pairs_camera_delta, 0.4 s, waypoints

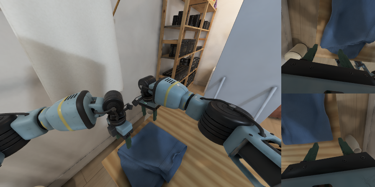R 53 135 561, 9 88 46, -76 -24 61, 66. L -79 216 430, 9 89 45, 75 24 -62, 67. Base. Head 0 32. Camera 778, 0 -85 -52

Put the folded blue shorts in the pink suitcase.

R: position x=+7 y=+22 z=+14 rotation rx=-1.3 ry=+3.1 rz=+0.1 grip=-5 | L: position x=+2 y=+17 z=+20 rotation rx=-0.9 ry=+2.6 rz=+0.5 grip=-6 | base forward=+0 left=+0 turn_left=+0.0 | head pan=+0.1 tilt=+0.0
